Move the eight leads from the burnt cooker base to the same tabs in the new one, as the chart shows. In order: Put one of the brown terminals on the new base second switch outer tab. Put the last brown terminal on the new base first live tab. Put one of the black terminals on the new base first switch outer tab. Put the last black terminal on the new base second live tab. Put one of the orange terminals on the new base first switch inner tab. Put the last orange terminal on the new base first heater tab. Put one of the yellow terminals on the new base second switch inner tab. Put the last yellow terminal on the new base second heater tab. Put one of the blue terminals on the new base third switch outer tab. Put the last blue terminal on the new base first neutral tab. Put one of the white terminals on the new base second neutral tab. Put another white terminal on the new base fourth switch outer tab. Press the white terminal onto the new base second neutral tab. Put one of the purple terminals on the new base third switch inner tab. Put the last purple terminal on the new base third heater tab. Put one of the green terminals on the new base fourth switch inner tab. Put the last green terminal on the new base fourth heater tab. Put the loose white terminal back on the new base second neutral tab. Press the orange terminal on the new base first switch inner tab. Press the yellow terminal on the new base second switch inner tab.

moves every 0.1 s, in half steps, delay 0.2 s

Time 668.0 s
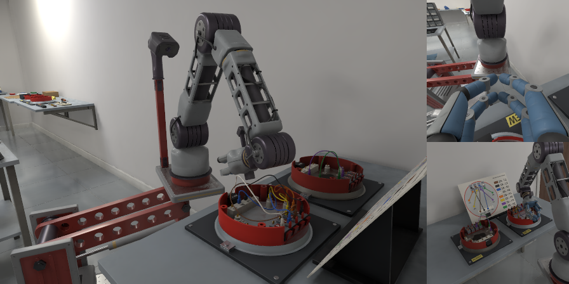C516 R508576450466545583593501538000t519493646i518509647m482507646r482493645e500481458

Rt500503501i500495500m500497501r500502502
Rt500503500r500503501
Rt500505497i500492496m500493497r500507497
Rt500505498i500492497m500494497r500506497
Rt500505498i500492497m500493497r500506497
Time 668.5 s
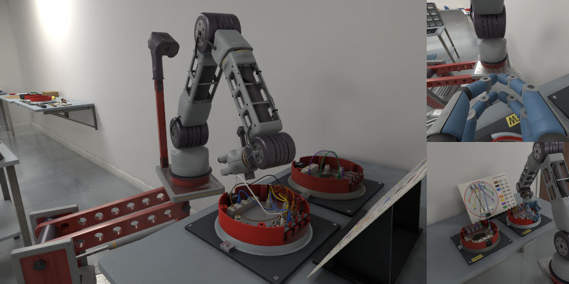C516 R508576450466545583593501538000t518494647i518506648m482506647r482494647e500481458

hold
Rt500505498
R500498500
R500486502493500497500i500493497m500494498
R498474502484500493500t500504498
R497460505476500490500
R498452502472500489500i500494497m500495497
R501450494470502489500
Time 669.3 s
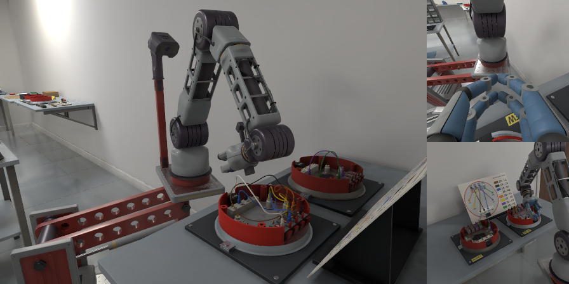C516 R508573450468552579593500538000t518494647i518506648m482506647r482494647e497475466

R503454481470504489500t500504498r500505497
R503458469468504489500
R506460462468506489500m500495498
R507462460470506489500t500503498
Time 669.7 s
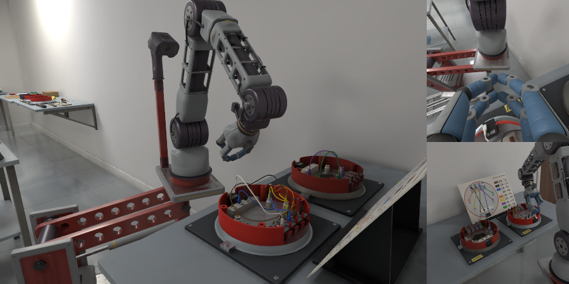C516 R508563447475572565593500536000t518494647i518506647m482506646r482494646e489467481

R509464456470506489500i500495497
R508470452472506491500r500504498
R509476446478504492500m500496498
R511484435487502494500
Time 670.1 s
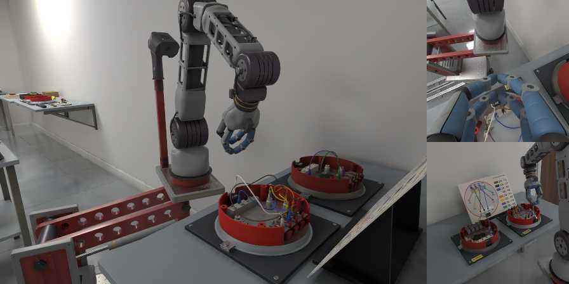C516 R510555438484587547595501532000t518494646i518506647m482506646r482494646e485463488

R512492429493502497500
R511498437
R508500452
R503500473t500502498
